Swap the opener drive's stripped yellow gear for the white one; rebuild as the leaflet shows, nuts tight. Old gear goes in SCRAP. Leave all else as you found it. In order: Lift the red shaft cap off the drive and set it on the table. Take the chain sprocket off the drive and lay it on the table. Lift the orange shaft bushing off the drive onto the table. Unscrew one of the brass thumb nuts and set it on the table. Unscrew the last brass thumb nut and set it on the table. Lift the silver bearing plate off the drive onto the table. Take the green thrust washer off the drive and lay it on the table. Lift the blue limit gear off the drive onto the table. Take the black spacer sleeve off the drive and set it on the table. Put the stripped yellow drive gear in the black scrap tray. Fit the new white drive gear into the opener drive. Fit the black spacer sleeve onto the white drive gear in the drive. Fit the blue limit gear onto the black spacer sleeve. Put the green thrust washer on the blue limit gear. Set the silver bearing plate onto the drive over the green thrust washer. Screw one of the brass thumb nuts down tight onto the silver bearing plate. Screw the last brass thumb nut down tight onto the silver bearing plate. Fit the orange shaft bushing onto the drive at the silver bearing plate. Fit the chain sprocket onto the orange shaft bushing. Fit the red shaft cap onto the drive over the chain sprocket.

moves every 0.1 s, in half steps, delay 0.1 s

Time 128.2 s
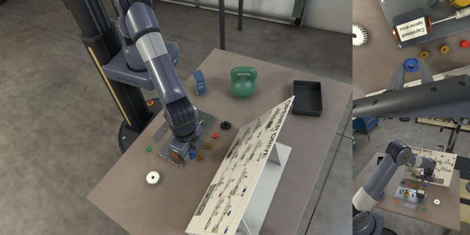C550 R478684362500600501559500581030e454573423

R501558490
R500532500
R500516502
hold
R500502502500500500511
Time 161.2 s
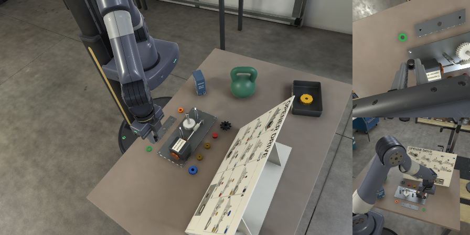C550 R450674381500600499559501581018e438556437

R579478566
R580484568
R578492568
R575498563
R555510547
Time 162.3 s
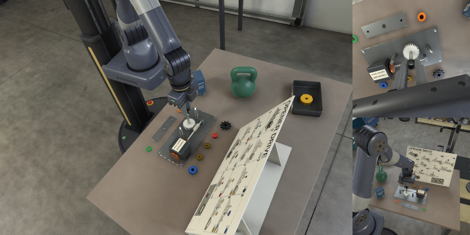C550 R477672404500600500559500581018e450550452

hold
R498500500
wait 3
R500502500
R500506500
R500510500
R500516502
R498534502
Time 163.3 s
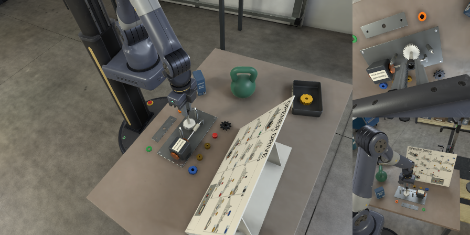C550 R477673404500600500559500581018e451550451

R498552500
R498560500
R500556502
R500538502
R498518500
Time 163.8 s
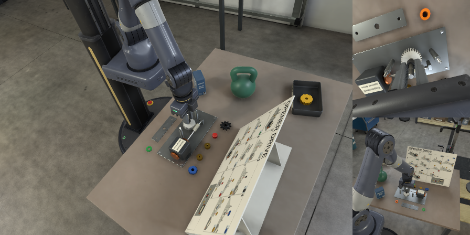C550 R477686404500600500559500581018e455556443

R498504500
R500502500500500500511
R500502502
hold
hold
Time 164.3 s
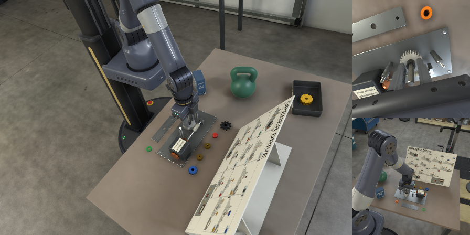C550 R477689404500600500559500581029e456558442

hold
hold
R498478500
R498452500
R500430500
R500422496500500500514
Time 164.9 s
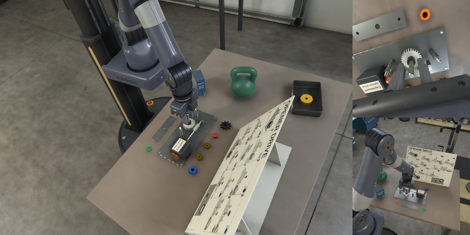C550 R477682404500600500559500581029e454555445

R501438476
R500462452
R499486423
R500500401
R501510393
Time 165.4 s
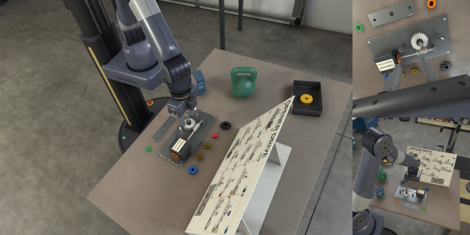C550 R477671391500600500559500581043e450553447

R500518395
R500530397
R500542403
R500558417
R499572437
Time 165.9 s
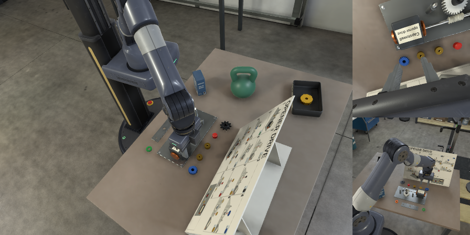C550 R478679364500600501559500581043e453568428

R501568462
R500552486
R500526498
hold
hold
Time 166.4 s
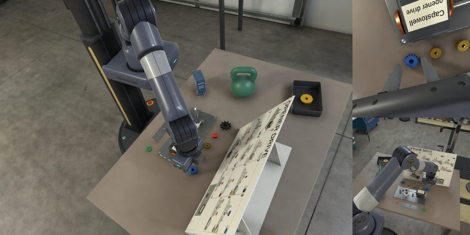C550 R478692357500600500559500581043e455581418

hold
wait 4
R500516502
R500532504
R500528504
R500510500
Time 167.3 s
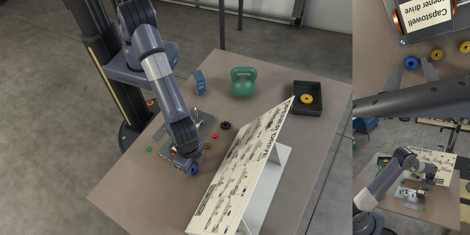C550 R478696357500600500559500581043e456582417

hold
hold
R498498502500500500460
R498498502500500500460
R498498502500500500462
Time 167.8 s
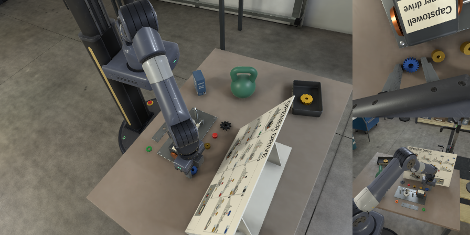C550 R478697357500600500559500581042e456583416

hold
R500498502
hold
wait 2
R500478502
R499454506
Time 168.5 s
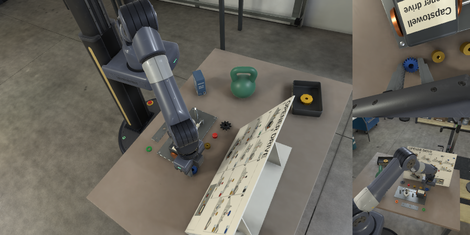C550 R478697357500600500559500581030e456583416

R500430518
R498418534
R500420554
R499432572
R498448586
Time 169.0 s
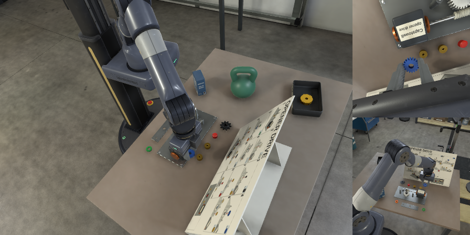C550 R478678366500600500558500581030e454570426

R497462594
R498474598
R498482598
R498490597
R497498592
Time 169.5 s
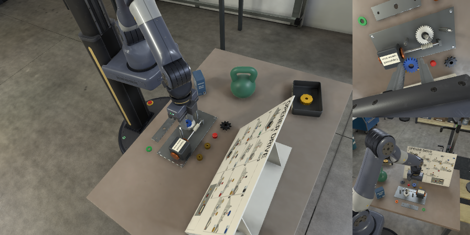C550 R477671389500600500559500581030e451554444

R498510568
R499518540
R500514518
R499506506
hold
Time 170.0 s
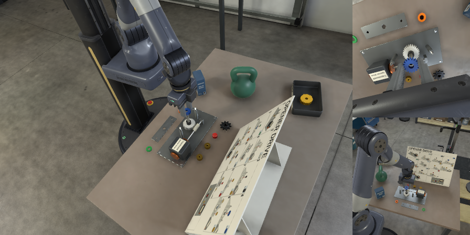C550 R477673405500600500559500581030e450550452

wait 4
R500500498
hold
hold
hold
R498502502
R498504502
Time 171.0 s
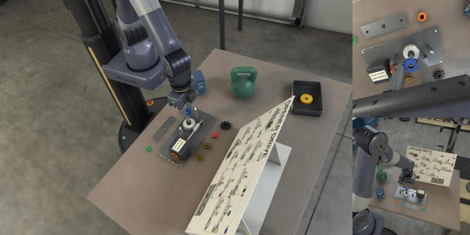C550 R477673404500600500559500581030e450550452

R498508500
R498514500
R498528500
R498540502
R498544502
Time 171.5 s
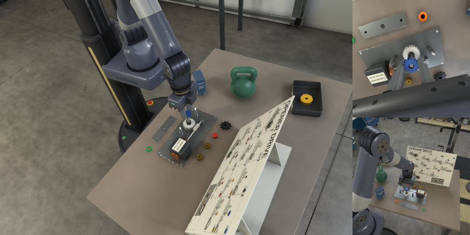C550 R477677404500600500559500581030e452552449

R498540502
R498528502
R500516502
R498506502
R498502500500500500511
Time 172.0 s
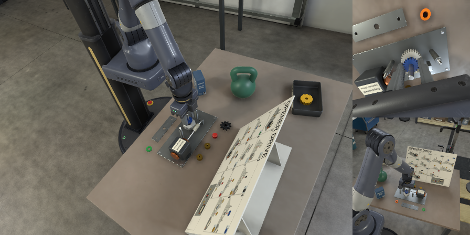C550 R477686404500600500559500581030e455556444

hold
hold
hold
hold
hold
R500482502
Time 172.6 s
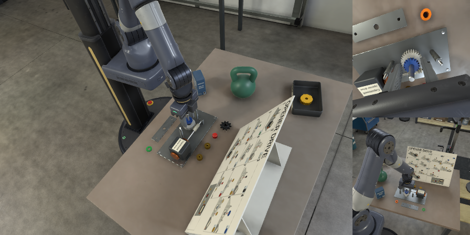C550 R477686404500600500559500581041e455556443

R500462502
R500442500
R496436498
R481446492500490500500
R460464483500480500495
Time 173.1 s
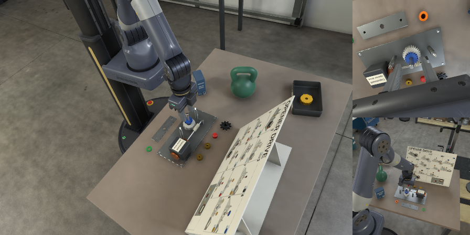C550 R477675404500600500559500581041e451551450

R439484471500472500500
R428498463500468502500
R422506462502466502500
R422510462500466502500
R422516462500466500500
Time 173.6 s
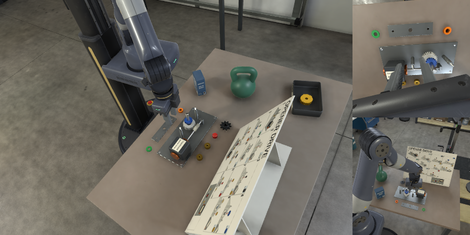C550 R463671397500600500539500592036e443550449

R426524465500466500500
R430534465500466502500
R435546468500464502500
R449560474500466500500
R460566481498468500500
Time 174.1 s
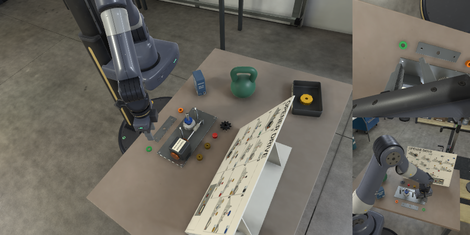C550 R442679387500600501504499600036e435555438

R477560489498472502500
R490546497500480502500
R498524500500490500500
hold
hold
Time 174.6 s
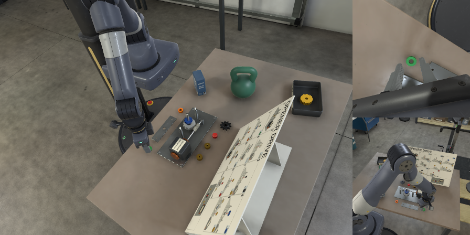C550 R436693384500600500483500599036e433563428

hold
hold
R500514502
R500528502
R500524502
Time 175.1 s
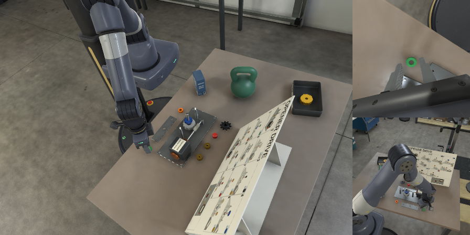C550 R436695384500600500483500599036e433564428

R500510500
hold
hold
R500498500500500500464
hold
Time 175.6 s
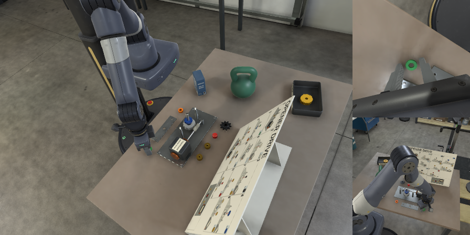C550 R436697384500600500483500599035e433566425

hold
hold
hold
hold
R502478502500494502500
R505452505500486502500
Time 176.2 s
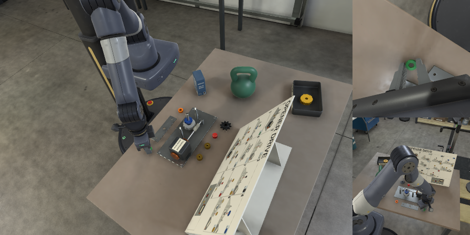C550 R436697384500600500483500599023e433566425

R515430510500476500500
R528420515500470500500
R546424524500466500500
R561434531500464500500
R572450537500466500500
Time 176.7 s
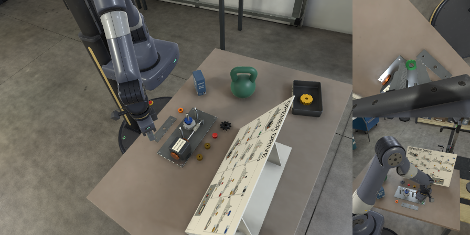C550 R444678388499600500458500591023e436555438

R580464540502466500500
R584474542502464498500
R585484544500464498500
R586492542500466498500
R582498540500468500500
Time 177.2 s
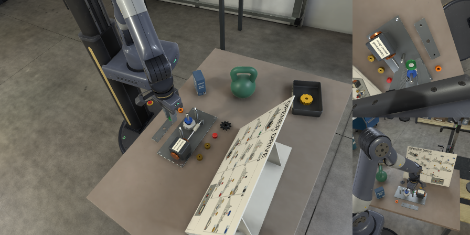C550 R465671399499600500431500572023e444550450

R561508531500474500500
R536518518500480498500
R515516508
R504506502
R500500502500500500500
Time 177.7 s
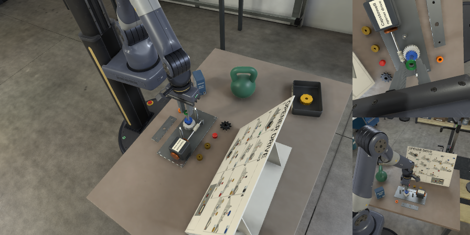C550 R477673404500600500419500559023e450550452

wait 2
R498502500
R496504498
R496508498
R498514500
R500524502
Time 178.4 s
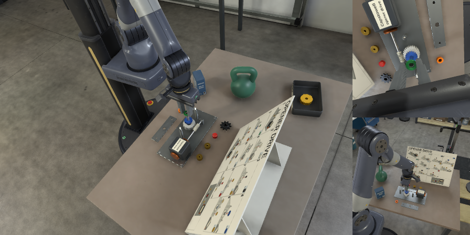C550 R477675404500600500419500559023e451551451

R500534500
R498534500
R498530500
R498520502
R500512500
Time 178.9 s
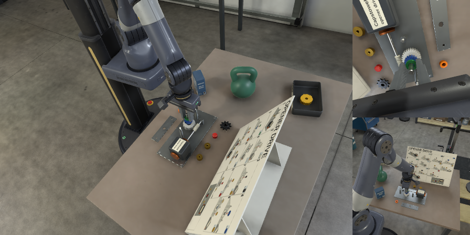C550 R477682404500600500419500559023e453554446

R500506500
R500502500500500500512
hold
hold
hold
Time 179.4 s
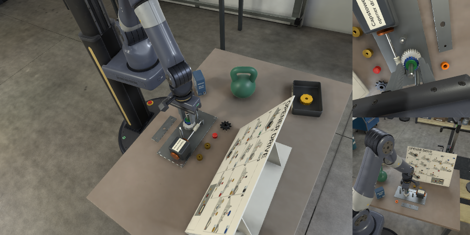C550 R477684404500600500419500559035e454555445

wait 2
R498486500
R498470500
R500452502
R498444502500500500512
R482450502
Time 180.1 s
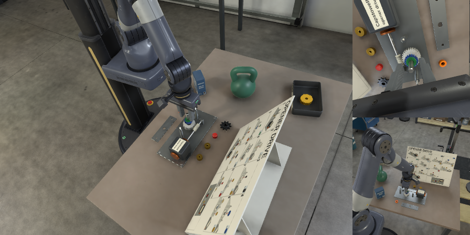C550 R477679404500600500419500559035e452552448

R461468503
R437490507
R418510508
R414534510
R422552509
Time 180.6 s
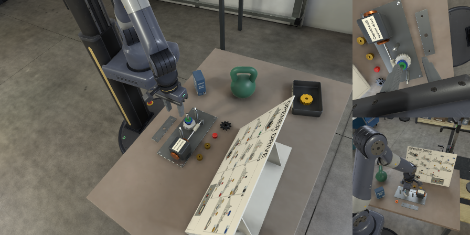C550 R464672405500600500419500559047e444548454

R443570505
R463578504
R479570504
R492548501
R498524500
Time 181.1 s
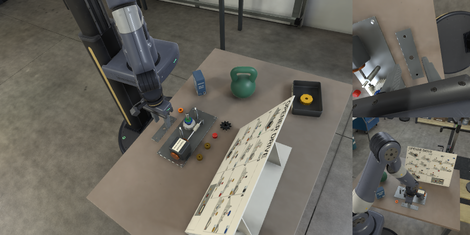C550 R451690407500600500419500559047e442555440

hold
hold
hold
R500514500
R500528502
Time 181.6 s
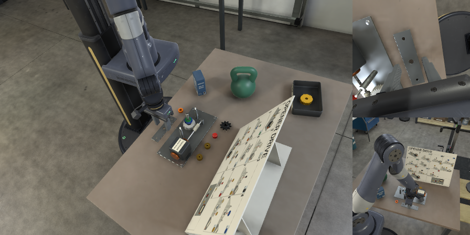C550 R450693407500600500419500559047e442557438

R500524502
R500510500
hold
hold
R500500502500500500460
R500500502500500500460
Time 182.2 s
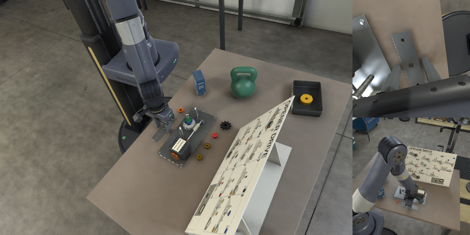C550 R451697407500600500419500559047e443560434

R500498502500500500460
R500498500
hold
hold
hold
R500474500
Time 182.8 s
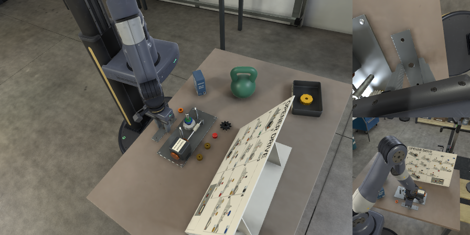C550 R451697407500600500419500559034e443559434

R504446500
R514420500
R530404500
R553410496
R575426493
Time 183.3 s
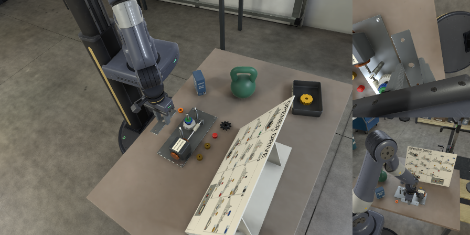C550 R454682406500600499419500559034e442551447

R592452493
R592476493
R567502494
R537518496
R514516498
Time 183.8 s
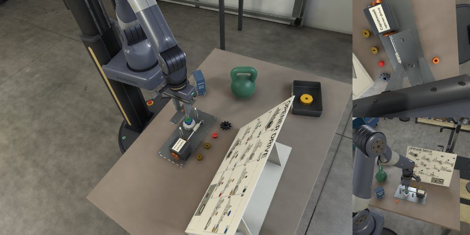C550 R475671405499600500419499559034e449549453

R504506500
hold
hold
R498500500
R498504500
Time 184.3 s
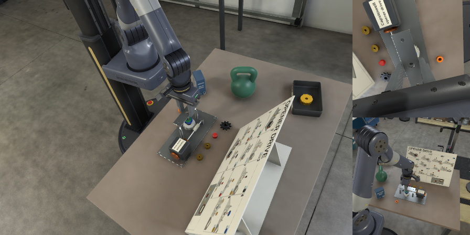C550 R477673404500600500419500559034e450550452

R498510500
R498514500
R498520500
R500524500
R500522500
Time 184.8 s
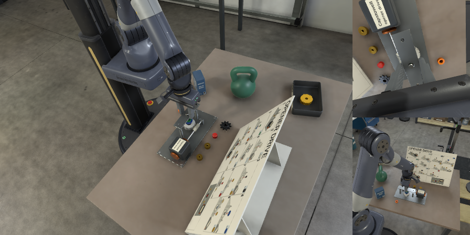C550 R477677404500600500419500559034e451552449

R500514500
R500512502
R498512502
R498512500
R500508500
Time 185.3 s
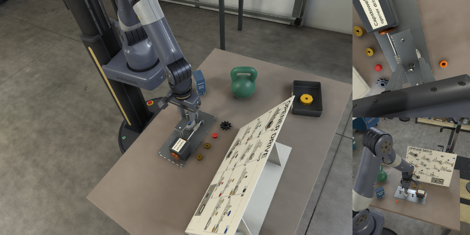C550 R477682404500600500419500559034e453554446

R500506500
hold
hold
R498502502500500500511
hold
R500500500
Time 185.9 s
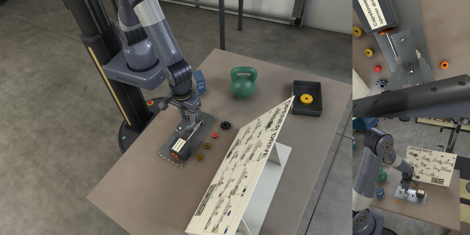C550 R477683404500600500419500559037e454555445

hold
hold
hold
R498464502
R500432498500498500500
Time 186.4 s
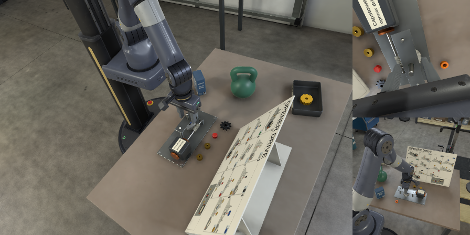C550 R477683404500600500419500559045e454555445

R504434480500490500500
R507460461500480500491
R511486439500472500500
R515502423500468500500
R518512418500468500500
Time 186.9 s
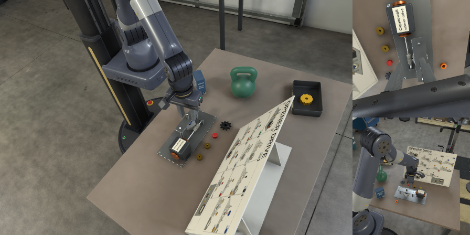C550 R479671394500600500411500545036e451552448

R518518418500468500500
R517530424500466500500
R514544431500466500500
R511558445498468500500
R509566459498470500500
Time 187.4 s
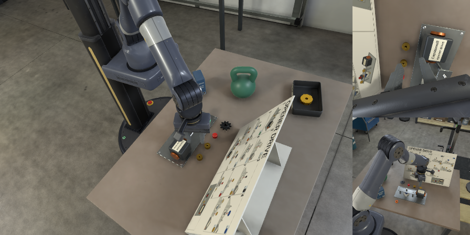C550 R484679374500600501401500515036e456565433

R505560476498474500500
R501546490500482500500
R498522498500490500500
R500506502
R500498502498500500500
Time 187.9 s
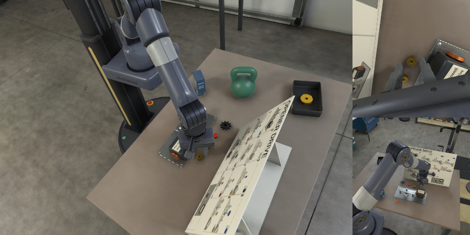C550 R485691369499600501400499497036e459575424

R500498502
hold
hold
hold
R498518502
R498536502
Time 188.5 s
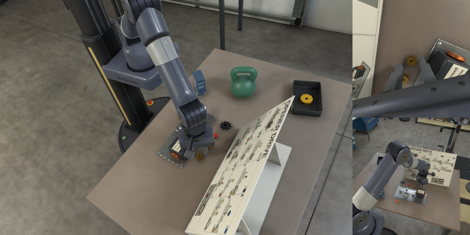C550 R485692369500600500400500498036e459575424

R498532502
hold
R500500500
R500500500500500500464
hold
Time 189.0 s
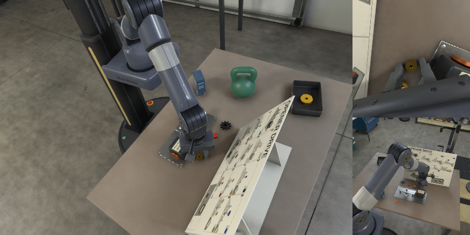C550 R485697369499600500400499498034e460578422

hold
hold
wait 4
R498496502
hold
hold
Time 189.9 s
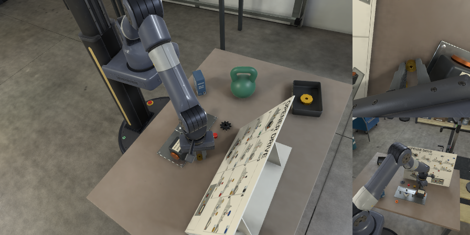C550 R484697369499600500400499498022e460578422

hold
R500474504
R501448510500498498500
R500426532500494498500
R499420556500492500500
R499430578500492500500
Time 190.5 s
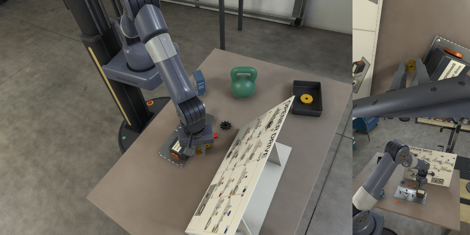C550 R484688372500600500400500496022e458571427

R500448597500492500500
R500468605500492500500
R501478611502492500500
R501488611502492500500
R500496603502492500500
